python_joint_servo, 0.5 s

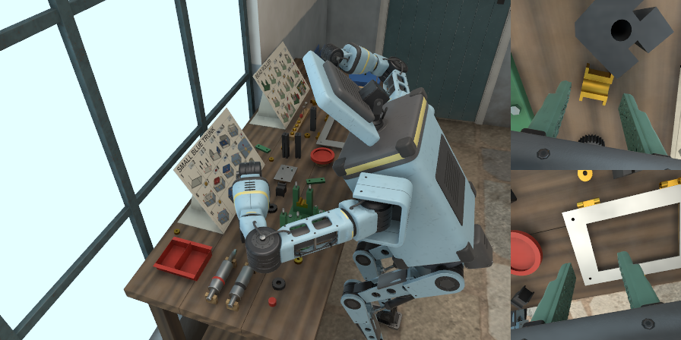R joints 147 80 -85 120 -71 112 42, 381 -400 204, 0 1 -100, 3 -100 -1, 46. L joints 119 48 -83 114 89 -95 -44, 476 216 49, -1 0 -100, 95 -32 -1, 52. Torso joints 315. Base. Camera 3 1127 1083, 35 -70 -62, -92 -39 -7
right.servo_j([2.559, 1.395, -1.475, 2.091, -1.240, 1.956, 0.736])
right.gripper.move(0.046)
left.servo_j([2.077, 0.844, -1.457, 1.985, 1.558, -1.654, -0.763])
left.gripper.move(0.052)
torso.move(0.315)
base.move(0.000, 0.000, 0.000)

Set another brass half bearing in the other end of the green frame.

left.servo_j([2.029, 0.851, -1.473, 1.990, 1.506, -1.610, -0.768])
